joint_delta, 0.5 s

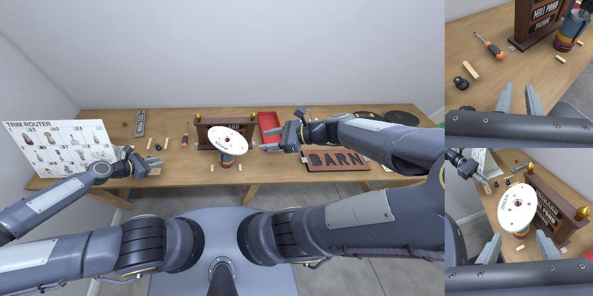R joints 88 -9 62 124 48 63 61, 367 -184 280, 33 71 -62, 90 -43 0, 60. L joints 100 48 76 127 -28 24 112, 387 273 122, 51 -58 -63, -75 -66 0, 22. Torso joints 588. Base. Head -3 56. Camera 42 -3 729, 55 -3 -83, -6 -100 0

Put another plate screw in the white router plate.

R500499500500500501500500 L539615462358462641372500 B500500500
